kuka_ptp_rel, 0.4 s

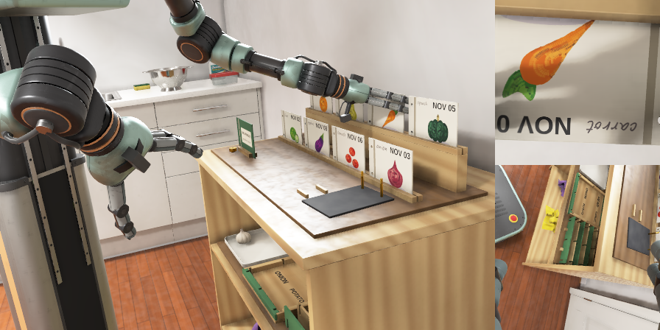R joints -16 9 119 55 -102 -57, 299 -100 188, -11 71 -70, 35 69 64, 126, tips 0 -75 146, 12 74 147, -12 74 147. L joints -14 41 83 -35 -38 2, 484 651 174, 64 66 -38, -72 70 0, 126, tips 0 89 136, 12 -88 138, -12 -89 136. Torso joints 877. Base. Camera 711 -587 390, -46 84 -28, 89 45 -10

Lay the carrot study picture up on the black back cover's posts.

L: PTP_REL {A1 -0.88, A2 0.02, A3 0.89, A4 -0.33, A5 -0.52, A6 0.54}
L: SET_index({index_x 0.0, index_y 2.1, index_z 1.0})
L: SET_middle({middle_x 0.0, middle_y 1.5, middle_z 1.0})
